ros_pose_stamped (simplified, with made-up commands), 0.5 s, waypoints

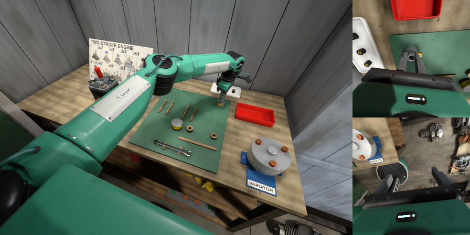R 397 -424 253, 0 0 -100, 0 -100 0, 110. L 781 23 57, 0 0 -100, -97 23 0, 21. Base. Head 22 46. Camera 130 27 547, 64 26 -73, 37 -93 0
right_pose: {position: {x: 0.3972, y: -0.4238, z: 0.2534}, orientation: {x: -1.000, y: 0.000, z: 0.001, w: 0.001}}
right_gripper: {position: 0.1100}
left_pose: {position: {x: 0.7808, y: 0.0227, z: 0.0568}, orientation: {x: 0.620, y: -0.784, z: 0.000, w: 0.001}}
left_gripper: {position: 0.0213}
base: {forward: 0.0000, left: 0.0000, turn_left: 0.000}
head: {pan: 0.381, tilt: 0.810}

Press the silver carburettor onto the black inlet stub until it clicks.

right_pose: {position: {x: 0.3974, y: -0.4240, z: 0.2532}, orientation: {x: -1.000, y: 0.000, z: 0.000, w: 0.000}}
left_pose: {position: {x: 0.7759, y: 0.0298, z: 0.0851}, orientation: {x: 0.620, y: -0.784, z: 0.000, w: 0.002}}
left_gripper: {position: 0.0000}
head: {pan: 0.379, tilt: 0.810}
